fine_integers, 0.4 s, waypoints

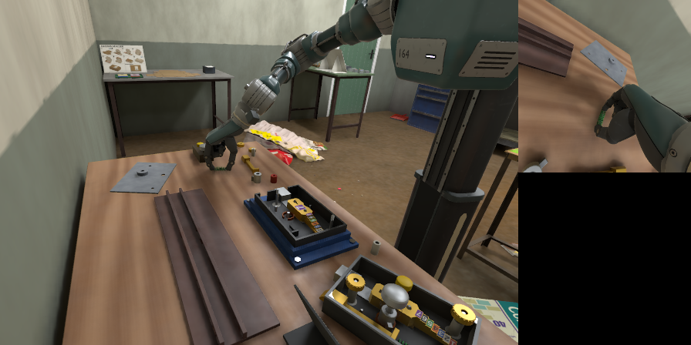R 478 -196 15, 0 0 -100, 99 -13 0, 18, tips 15 24 124, 15 70 126, 7 44 67, -10 40 59, -21 40 54. Base. Camera 508 532 361, -17 -88 -45, -98 17 4
47841,-19598,1538,-23627,-20695,23,1830,1494,2365,12425,1507,7031,12550,671,4359,6680,-963,4010,5906,-2120,3978,5370,0,0,0

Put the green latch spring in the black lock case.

47088,-17398,4654,-22158,-22447,-133,367,1532,3216,12261,1611,6172,12376,671,4409,6465,-1061,4175,5752,-2137,4136,5196,-11,-10,0
